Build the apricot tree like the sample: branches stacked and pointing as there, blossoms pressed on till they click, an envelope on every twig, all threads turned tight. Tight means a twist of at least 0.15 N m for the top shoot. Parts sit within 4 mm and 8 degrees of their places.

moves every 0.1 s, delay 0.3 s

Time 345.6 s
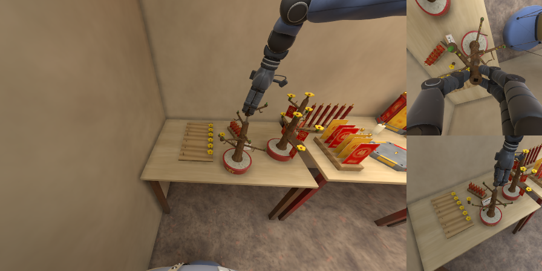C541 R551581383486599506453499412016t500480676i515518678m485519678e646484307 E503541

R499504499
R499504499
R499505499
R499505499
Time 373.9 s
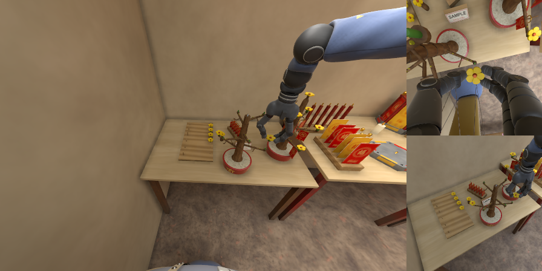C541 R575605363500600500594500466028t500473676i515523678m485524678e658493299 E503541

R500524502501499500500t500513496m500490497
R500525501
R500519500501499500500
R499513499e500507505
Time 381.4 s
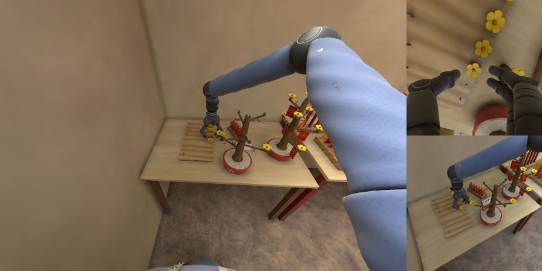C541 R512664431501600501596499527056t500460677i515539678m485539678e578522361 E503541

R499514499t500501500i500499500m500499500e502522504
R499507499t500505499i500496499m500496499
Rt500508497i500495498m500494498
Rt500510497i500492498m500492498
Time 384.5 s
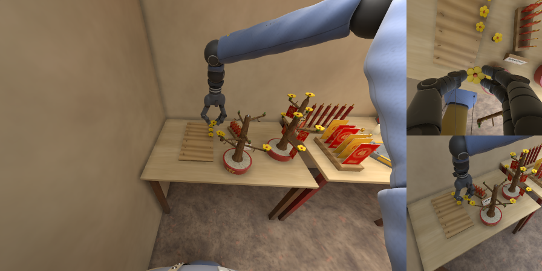C541 R514613404500600502599500512028t500474676i515525678m485524678e602493343 E503541

R511470454498504500500e519471470
R510476457499504500500e516472471
R508486465499503500500e515486481
R507496474498502500500e514498491
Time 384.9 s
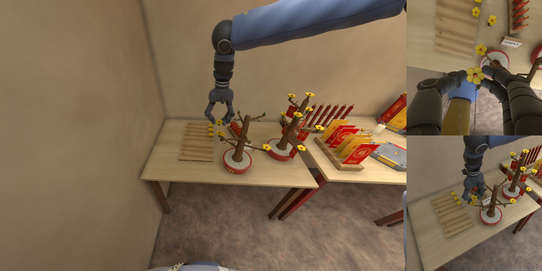C541 R519599385500600502600500506028t500474676i515525678m485524678e612482331 E503541

R504501486
hold
hold
hold
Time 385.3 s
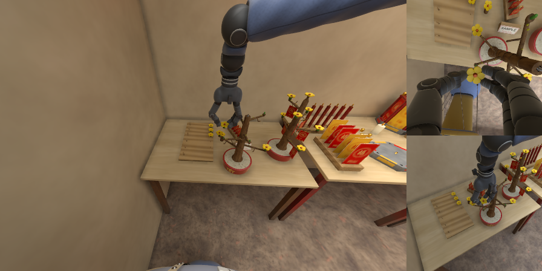C541 R523594372500600501600500502028t500474676i515525678m485524678e618478326 E503541

hold
hold
R499511501501501500500t500511497i500492498m500492498
R499522503
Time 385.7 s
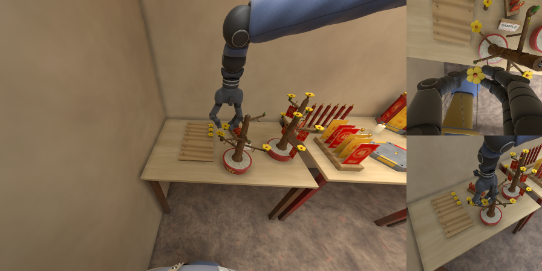C541 R523595372500600500600500502028t500474676i515525678m485524678e618478325 E503541

R499527503i500491498
R498523502i500491497m500491497
R498516500
R499511499501500499500
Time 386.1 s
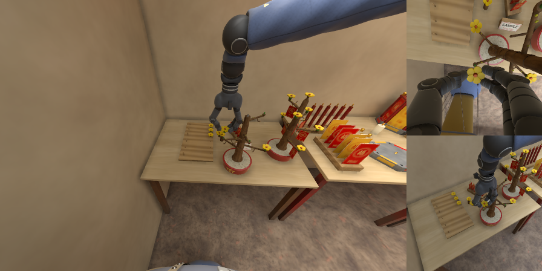C541 R523602373500600501600500501027t500475676i515525678m485524678e617483329 E503541

R500508499
R499507499
R499504499
hold
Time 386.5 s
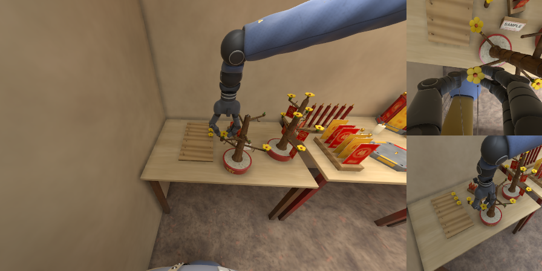C541 R523608373501600501600499502027t500474676i515524677m485524677e617486332 E503541

hold
hold
R499503499e500502501
R499507499e499505503
R499508499e501506503
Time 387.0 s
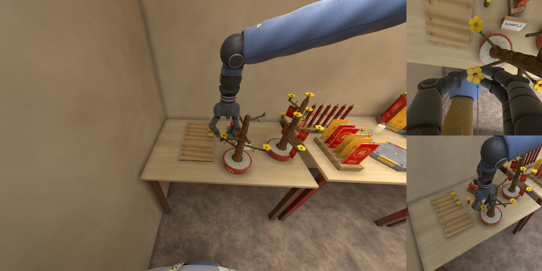C541 R523610373501600501600499502027t500475676i515524677m485524677e617487332 E503541

R499506499
R500505499
R500503499
R500500499t500512496i500493499m500493499
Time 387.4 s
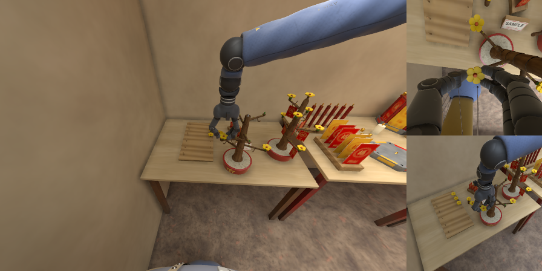C541 R523612373501600501600499502027t500474676i515524677m485523677e616487333 E503541

R500496499
R500494499
R499494499
R499495499
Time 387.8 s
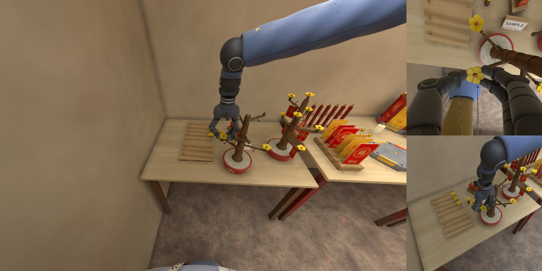C541 R523611373501600501600499502027t500474676i515524677m485523677e616487333 E503541

hold
hold
hold
R498500499t500506499i500496499m500496499
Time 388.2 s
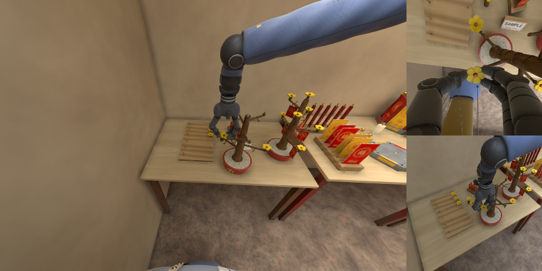C541 R523610373501600501600499502027t500475676i515525678m485524678e616486332 E503541

R498501499t500499500i500499500m500499500
R499501499t500499500i500501500m500501500
Rt500498500i500503500m500503500
Rt500497500i500504500m500504500
Ri500504500m500504500
Rt500498499
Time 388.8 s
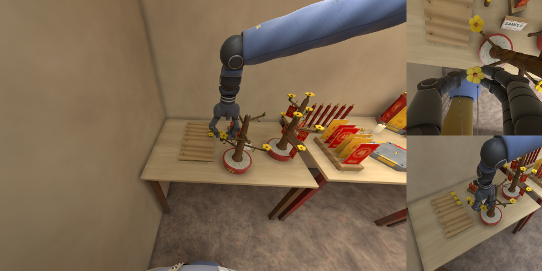C541 R523611373501600501600499502030t500472677i515526678m485525678e616487332 E503541

R498497500t500497500i500503500m500504500
R496488506t500489500i500511500m500511500
R494479514t500489500
R491480527500499500500
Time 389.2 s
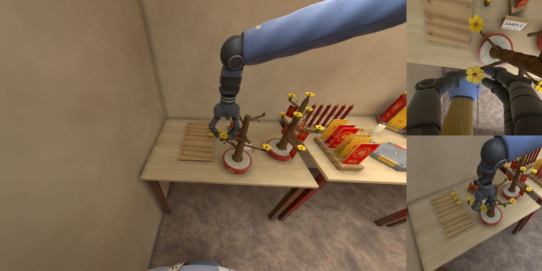C541 R523611373501600501600499501037t500470676i515530678m485529678e616487332 E503541

R488488537500498500500t500497500m500503500e479497509
R486501545500498500500e473503516
R487512548500498500500
R491524548501497500500
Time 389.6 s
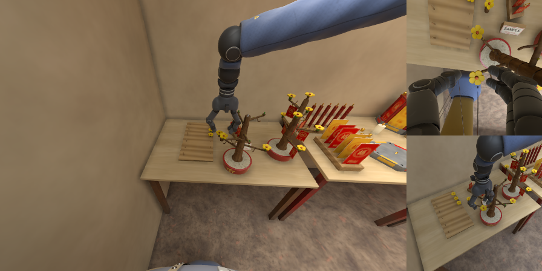C541 R521604382500600501600500502058t500459676i515540678m485539678e610484334 E503541

R494532545501497500500
R496537543501498500500
R496540542501498500500
R496541542502497500500
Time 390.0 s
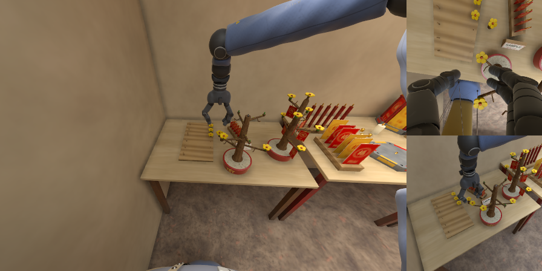C541 R517611402500600500600500506059t500458676i515540678m485540678e600491343 E503541

R497541542502497500500e474530521
R497542540
R496544539501498500500
R496546536501497500500
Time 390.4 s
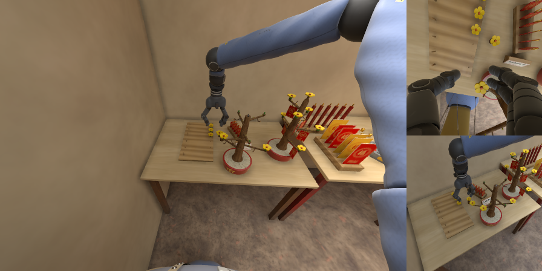C541 R515628420500600500599500510059t500458676i515540678m485540678e589503352 E503541

R496548533502497500500
R496550529502498500500
R497548525502498500500
R497531515
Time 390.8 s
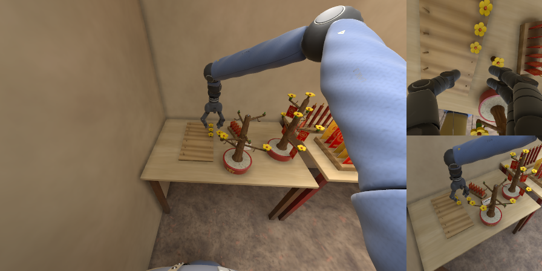C541 R514647436500600499599500514059t500458676i515540678m485540678e577518360 E503541

hold
R500499499
hold
R499501499t500504500i500495500m500496500
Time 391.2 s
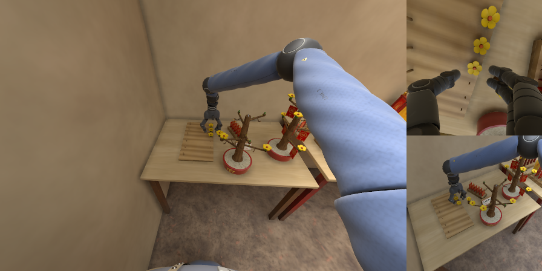C541 R513663445500600500599500516059t500458676i515540678m485540678e571528363 E503541

R499509499t500512500i500488500m500488500e497516504
R499516499t500512500i500488500m500488500e500526505
R499519499t500512500i500487500m500488500e499527505
R499518499t500501500i500499500m500499500
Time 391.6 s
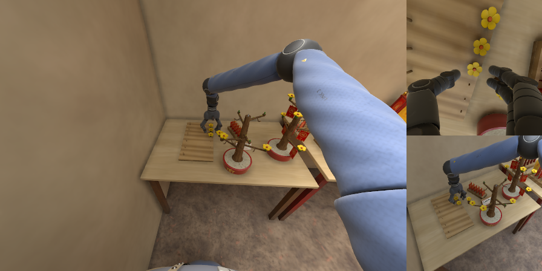C541 R513663445500600501599500516055t500461677i515538678m485538678e571530364 E503541

R499510499t500504499i500496499m500497499
Rt500508498i500494498m500494498
Rt500511497i500491498m500491498
hold
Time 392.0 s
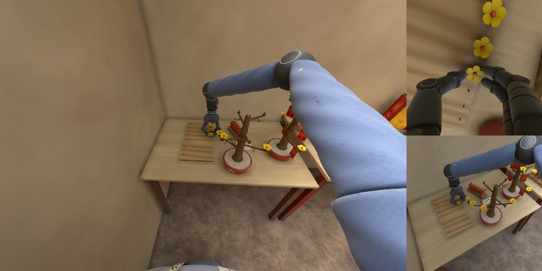C541 R513672445500600500599500516033t500471677i515527678m485527678e572537364 E503541

hold
hold
hold
R499483498
R499468495
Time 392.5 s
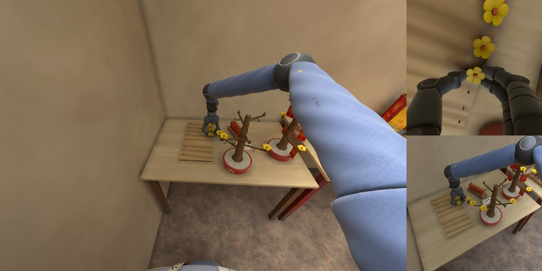C541 R513672445500600501599500516028t500474676i515525678m485524678e572537364 E503541

R500457487500501499500
R501457478499502499500
R503454470499503500500
R503452463499503500500
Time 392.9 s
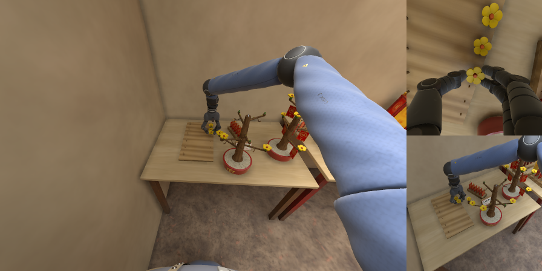C541 R513661443500600501599499515028t500474676i515525678m485524678e575529363 E503541

R503450459499504500500
R502450458499504500500
R503450458499504500500
R503450457499504500500e522468481
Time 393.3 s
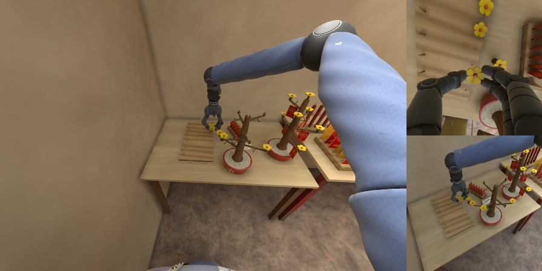C541 R514642429500600501599499511028t500474676i515525678m485524678e587515357 E503541

R503451457498504500500
R504451456498504499500
R506454455498504500500
R509457454499504500500
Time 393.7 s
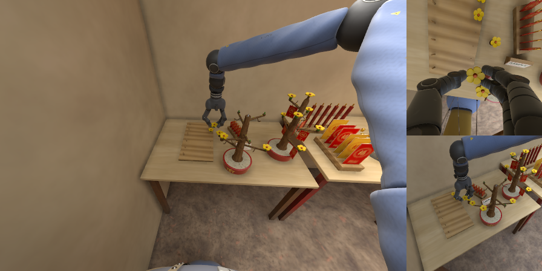C541 R516621411500600502600500505028t500474676i515525678m485524678e599500348 E503541

R511458451499504500500e527476474
R513460450498504499500
R516462450498504499500
R520466452498504500500
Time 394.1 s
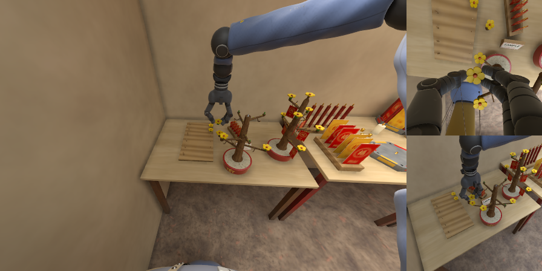C541 R519603392500600502600500499028t500474676i515525678m485524678e610489337 E503541

R528472455498504500500e537489468
R536477458498504500500e539489463
R541483462499504499500e537483456
R542488466499504499500e536486456
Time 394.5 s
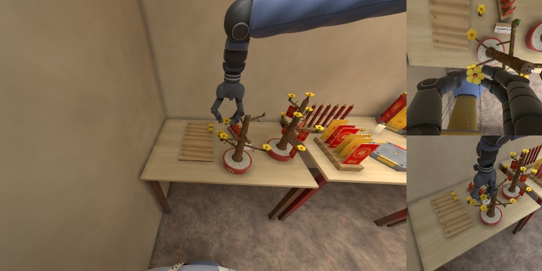C541 R528589372500600502600500493028t500474676i515525678m485524678e624482324 E503541

R536495473e528487461
R529502479498502500500e521491469
R516503488
R505501495
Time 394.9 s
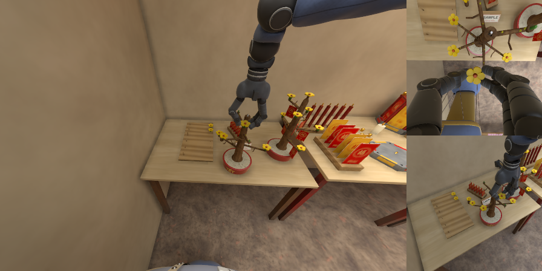C541 R545584359500600502599500488028t500474676i515525678m485524678e638475306 E503541

hold
hold
R498510500500498499500
R498521502501496499500t500511496i500491497m500492497
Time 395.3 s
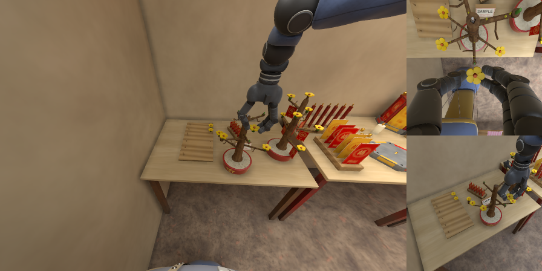C541 R549585356500600500599500487028t500474676i515525678m485524678e641474302 E503541

R498525503500495500500
R499522503500496500500t500512496i500490497m500491497e502511509
R499516501m500491498
R499510499501499500500
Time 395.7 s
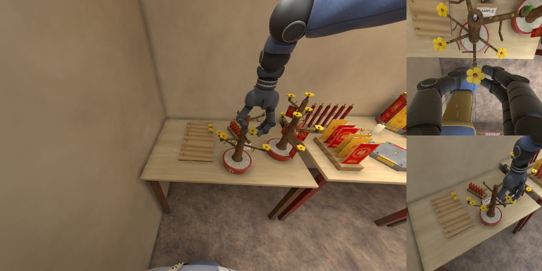C541 R549592357501600500600499492028t500474676i515525678m485524677e641478306 E503541

R499508498
R499507498
R499504499
hold
